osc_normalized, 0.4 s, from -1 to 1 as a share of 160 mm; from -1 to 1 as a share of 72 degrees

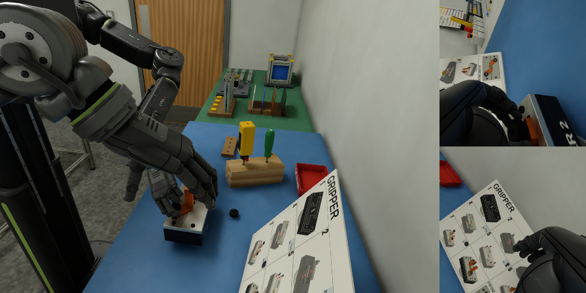R 554 -360 349, 0 0 -100, 97 26 0, 81, tips 13 -10 103, 18 89 104, 3 90 105, -11 90 102, -24 88 86. L 475 -147 108, 43 15 -89, -30 95 1, 25, tips 14 -22 104, 21 -59 105, 5 -60 105, -8 -34 51, -18 -34 46. Base. Camera 653 -596 570, -13 85 -51, 99 16 3

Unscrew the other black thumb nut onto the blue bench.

[0.002, -0.010, -0.004, 0.000, 0.000, 0.000, -1.00, 0.000, 0.000, 0.000, 0.000, 0.000, 0.000, 0.000, 0.000, 0.000, 0.000, 0.000, 0.000, 0.000, 0.000, 0.000, 0.002, -0.005, -0.003, 0.003, 0.003, -0.138, 0.83, 0.002, -0.093, -0.025, -0.007, 0.040, -0.009, 0.000, 0.045, -0.015, 0.000, -0.002, 0.011, -0.002, 0.008, 0.012, 0.000, 0.000, 0.000]
